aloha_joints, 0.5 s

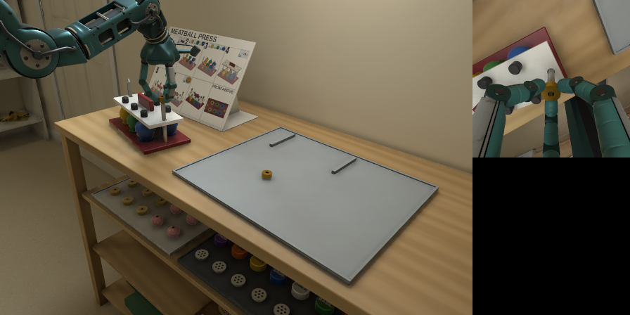R joints -56 30 82 16 -76 156, 343 451 156, -1 0 -100, -15 -99 0, 20, tips 0 -18 152, 16 9 152, -16 9 152. Torso joints 822. Base. Camera 688 -437 468, -13 87 -47, 99 17 3
[-0.984, 0.530, 1.430, 0.288, -1.323, 2.729, 0.13, 0.000, -0.018, 0.152, 0.016, 0.009, 0.152, -0.016, 0.009, 0.152, 0.822, 0.000, 0.000, 0.000]

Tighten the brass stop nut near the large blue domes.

[-0.922, 0.628, 1.253, 0.617, -1.542, 2.110, 0.19, 0.000, -0.022, 0.152, 0.019, 0.011, 0.152, -0.020, 0.011, 0.153, 0.822, 0.000, 0.000, 0.000]
